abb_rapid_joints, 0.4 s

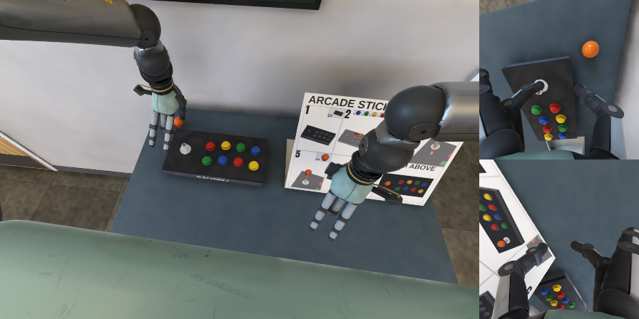R joints 102 47 -115 137 -72 -7 18, 357 -200 924, 0 1 -100, -94 35 0, 37, tips 0 -28 145, 23 98 133, 0 26 146, -23 98 133. L joints 106 39 -127 96 -63 10 -48, 547 270 909, -1 0 -100, 97 -23 -1, 48, tips 0 34 145, 23 -102 129, 0 -32 146, -23 -101 130. Torso joints 766. Base. Head 8 60. Camera 122 9 1476, 49 7 -87, 14 -99 0
T_ROB_R: MoveAbsJ [101.9,46.8,-115.1,136.9,-72.4,-6.5,17.9], vmax, fine, tool0;
T_ROB_R: g_MoveTo 36.6;
T_ROB_R: Set_thumb [0.0,-27.9,144.6];
T_ROB_R: Set_index [23.0,98.4,132.8];
T_ROB_R: Set_middle [0.0,26.4,146.2];
T_ROB_R: Set_ring [-23.0,98.0,133.2];
T_ROB_L: MoveAbsJ [106.2,39.4,-126.7,96.1,-62.6,10.0,-48.2], vmax, fine, tool0;
T_ROB_L: g_MoveTo 48.3;
T_ROB_L: Set_thumb [0.0,33.9,144.7];
T_ROB_L: Set_index [23.0,-102.5,128.9];
T_ROB_L: Set_middle [0.0,-32.1,146.4];
T_ROB_L: Set_ring [-23.0,-101.4,130.3];
Set_torso [766.5];
Set_base [0.0,0.0,0.0];
Set_head [8.0,59.9];

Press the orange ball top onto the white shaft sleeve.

T_ROB_R: MoveAbsJ [102.0,46.8,-115.0,137.0,-72.4,-6.4,18.0], vmax, fine, tool0;
T_ROB_R: g_MoveTo 36.9;
T_ROB_R: Set_thumb [0.0,-28.1,144.6];
T_ROB_R: Set_index [23.0,101.7,129.5];
T_ROB_R: Set_middle [0.0,26.1,146.2];
T_ROB_R: Set_ring [-23.0,102.2,129.1];
T_ROB_L: MoveAbsJ [103.0,36.8,-125.5,84.1,-63.3,13.1,-67.0], vmax, fine, tool0;
T_ROB_L: g_MoveTo 48.5;
T_ROB_L: Set_thumb [0.0,33.8,144.6];
T_ROB_L: Set_index [23.0,-102.2,129.7];
T_ROB_L: Set_ring [-23.0,-102.3,129.7];
Set_torso [765.6];
Set_base [-0.1,-0.1,0.0];
Set_head [7.9,59.7];
